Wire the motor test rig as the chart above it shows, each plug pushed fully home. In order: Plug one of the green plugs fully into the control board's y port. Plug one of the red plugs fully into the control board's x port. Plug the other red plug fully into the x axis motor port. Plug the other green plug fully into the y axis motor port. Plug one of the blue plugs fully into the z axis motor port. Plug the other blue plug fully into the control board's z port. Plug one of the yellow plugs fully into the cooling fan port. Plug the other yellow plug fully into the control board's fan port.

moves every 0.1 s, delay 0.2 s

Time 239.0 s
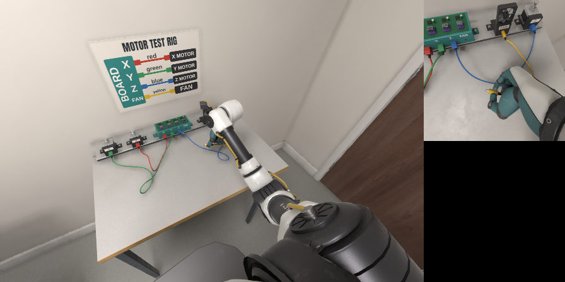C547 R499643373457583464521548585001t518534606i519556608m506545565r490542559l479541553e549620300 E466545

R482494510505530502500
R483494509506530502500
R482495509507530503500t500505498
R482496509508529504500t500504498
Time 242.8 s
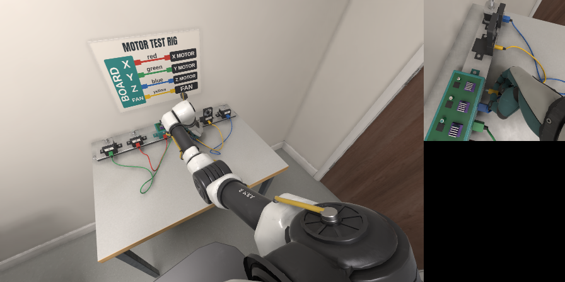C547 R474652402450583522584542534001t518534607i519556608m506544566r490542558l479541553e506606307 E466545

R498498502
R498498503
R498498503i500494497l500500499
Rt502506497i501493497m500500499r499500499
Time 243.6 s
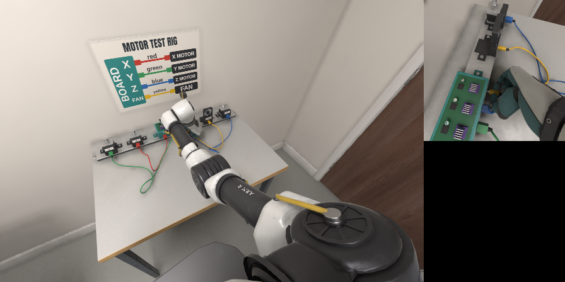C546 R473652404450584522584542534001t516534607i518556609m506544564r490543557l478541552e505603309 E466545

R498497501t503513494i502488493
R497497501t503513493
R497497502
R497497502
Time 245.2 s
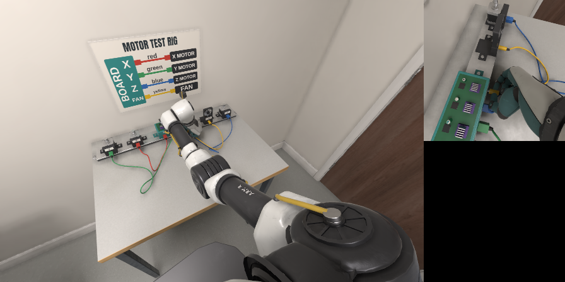C547 R473652404450583522584542534002t517534606i519558607m506543568r490540559l479540554e505603308 E466545

Ri500500501m500500502r500500502
R499498498l500500501
R500499494501499500500r500500502
R502500490502497501500r500500502
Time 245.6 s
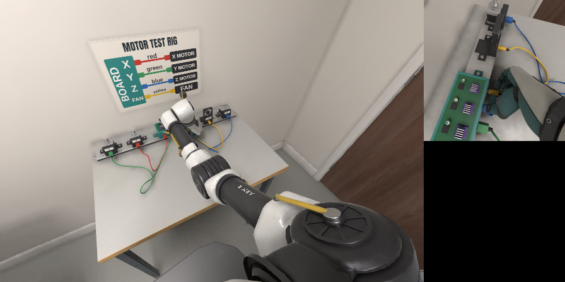C547 R473652404450584522584542534011t517528606i518565608m506543574r490541564l479539559e505603308 E466545

R503501489504494502500
R503500491506493503500t500500501
R502500494505494503500t499501501
hold
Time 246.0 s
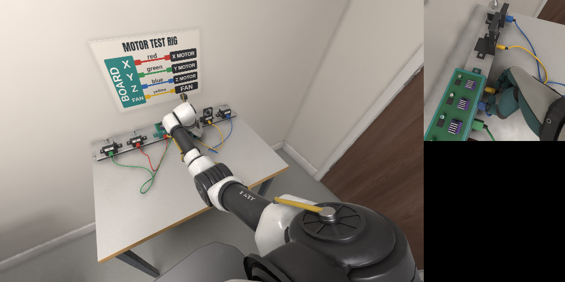C547 R473652401447582523582542539011t519527606i518564608m506543575r490541566l479539559e507608305 E466545

R500499498t497502500r500499501
hold
Rt497501499
hold
hold
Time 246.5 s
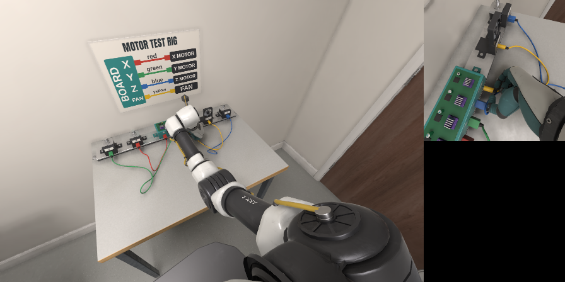C547 R474652400444580523579543544010t519529607i518564608m506543575r490540567l479539559e510612303 E466545

Rr499501499
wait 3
Rt500504501i500495500r501500500
hold
Rt501504500i501494499
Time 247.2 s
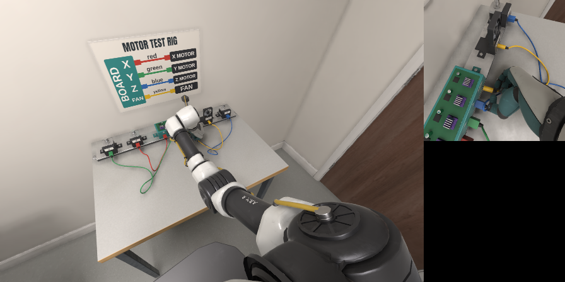C547 R474652400444580523579543544009t517530606i518564608m506543575r490540566l478539559e510612302 E466545

Ri501494500
Ri501495500
Rt500497500i500495500
Rt500501499i500496498m500500499
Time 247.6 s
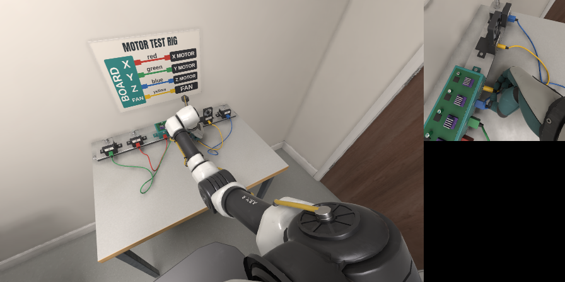C547 R474652400444580523579543544000t518535606i519557608m506543575r490540566l479539559e510612302 E466545

Rt501508496i502492494m500500497r500500497l500500498
Rt502514493i503487491l501500497
Rt501511495i502489494m500500497
R499497500t500507497i501493496m500500497r500500497l501501498
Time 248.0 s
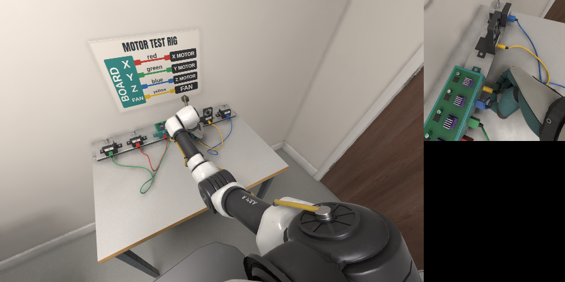C547 R474652400444580523579543544000t518535606i519555608m507543573r491540564l479539558e510612302 E466545

R498496501t500508497i501492496m500500497l500500498
R497496502t501510495i502490494m500500497r499500497l500500498
R496496503t501511494i502489493m500500497r499500497l500500498
R495495504t502512493i503487492m500500497l500501498
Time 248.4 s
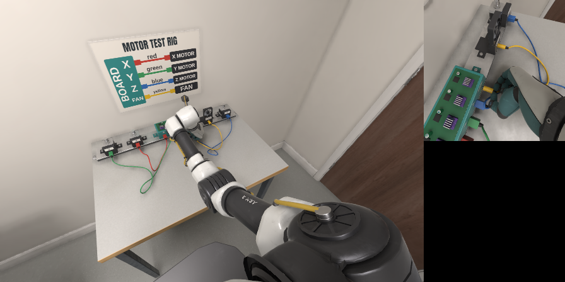C547 R474652400444580523579543544000t517536606i519554608m507543569r491540561l479540555e510612303 E466545

R495494505t502514493i503486491m500500497r500501497l500501498
R494493505501500500500t503515492i503485490m500500497l500501498
R495494504m500501498l500501498
Rm500501498r500501499
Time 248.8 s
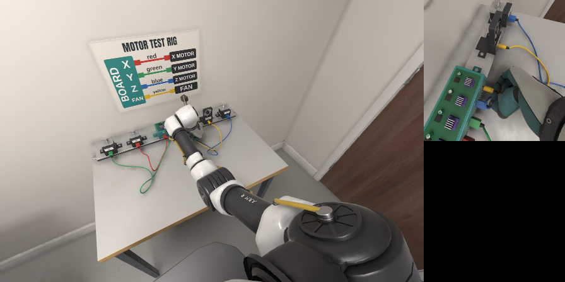C546 R473652401445580523580542543000t516537606i519554608m507543565r490541558l478541553e509611304 E466545

Ri503484490m500501499
hold
Rt503515491r500501499
R494494506i503484489
R493493508t503516491i503483489m500501500
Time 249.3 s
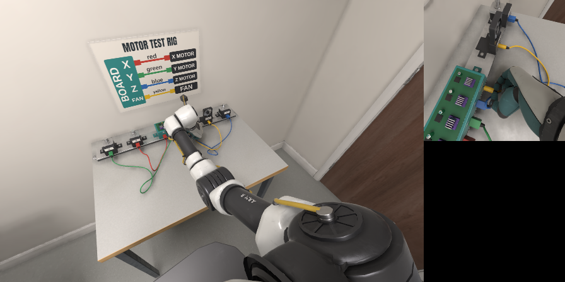C546 R473652401445581523580542543000t516537606i519554608m507544563r490542557l478542551e508610304 E466545

R493493508
hold
hold
R497496502
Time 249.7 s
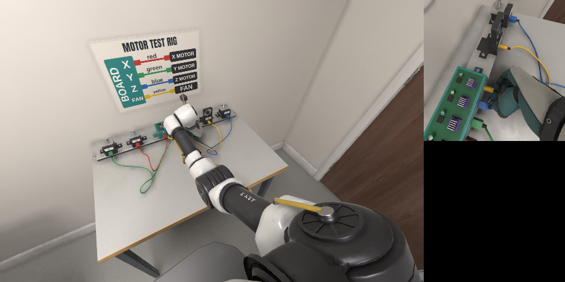C546 R472652402445581523580542543000t516538606i519554608m507545563r490542556l478542551e508609305 E466545

R500498499
Rt503509495i502490493m500499502r500500502l500499501
R500498499t501499498i500502497m500498507r500499503l500499503
Rt501491500i499511499m500499507r500498508l501497506
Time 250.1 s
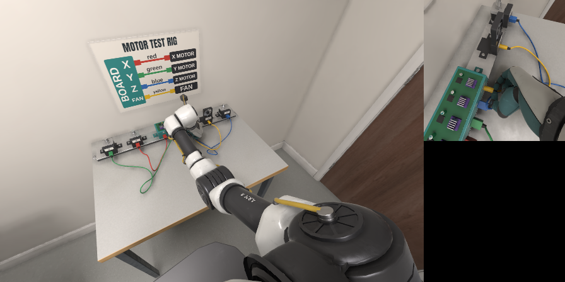C546 R473652402445580523580542543000t517538606i519554608m507545563r490542556l478542551e508610304 E466545

Rt500489501i498512500r500499505l501498507
Rt500489502i498511501m500500502r500499504
Rt500492502i499504501m500500504r500500504
Rt501494501r500500505
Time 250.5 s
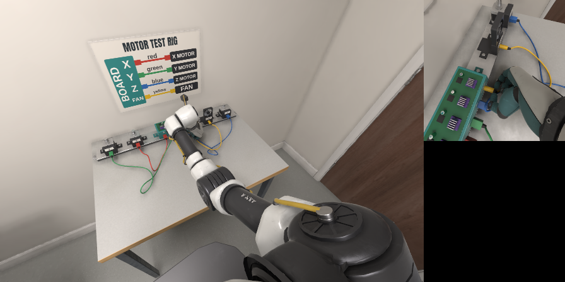C547 R473652402445580523579542544003t517534605i518560607m507544569r490541562l478539555e509610304 E466545

R499497497t501495501i500499500r499500505l500500501
R501494496i500499500r500500501
R504489495r500500499
R508483494t500499501r500500498
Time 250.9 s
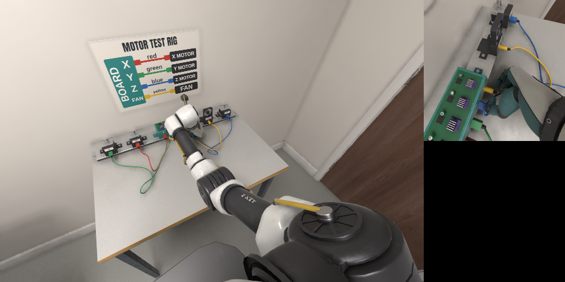C547 R473652402445580523579542544015t517526606i517567608m507544574r490540568l479539559e509610304 E466545

R511478492501500499500t499494500i499508500
R515472482506501496500t497487506i498517508
R519467472511502491500t497487507
R520463465514502489500i499510506
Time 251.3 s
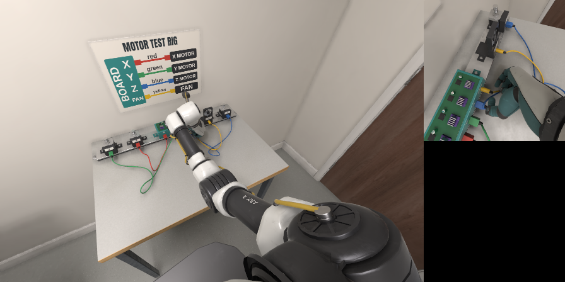C547 R476647400445580524580542544018t518523607i517568608m507544574r490540566l478539560e511612302 E466545

R519462463516502488500t498497503
R519463463516502488500t500498502
R519465464515502488500
R517469469513502490500
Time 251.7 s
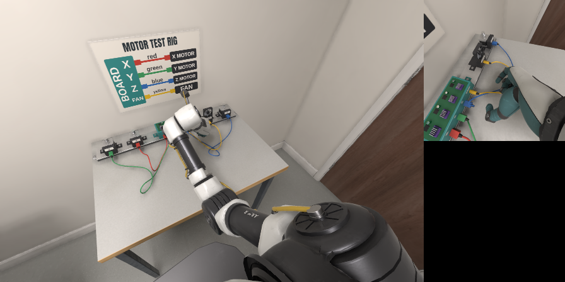C547 R484633389456581539585523548039t515510614i515584616m507544574r490540566l478539560e513622290 E466545

R513476476511501492500
R507485486507501495500
hold
hold
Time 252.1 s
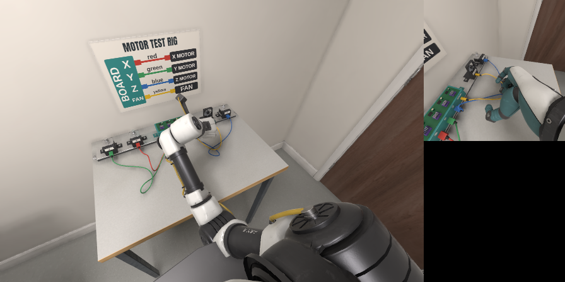C546 R492621378467577555588503548040t515509616i515584616m507544574r490540566l478539560e512627278 E466545

hold
R500498499
hold
hold
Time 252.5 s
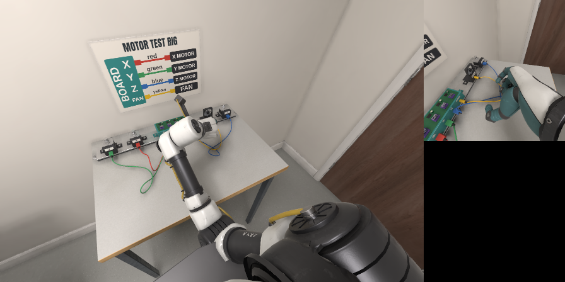C547 R492620377469576557588500548040t515509616i515584616m507544574r490540566l478539560e512628276 E466545

hold
hold
hold
hold
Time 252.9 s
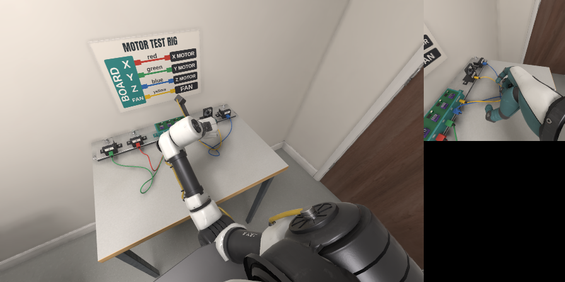C546 R493620377469576557588500548040t515509616i515584616m507544574r490540566l478539560e512628276 E466545

hold
hold
hold
hold
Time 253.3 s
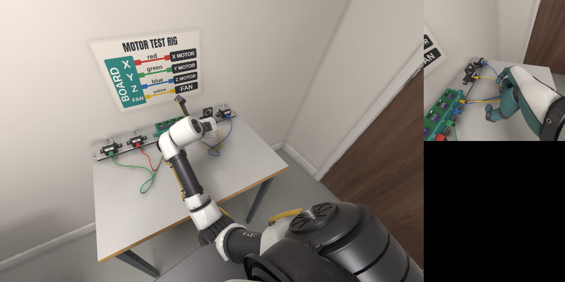C546 R493620377469576557588500548040t515509616i515584616m507544574r490540566l478539560e512628276 E466545

done
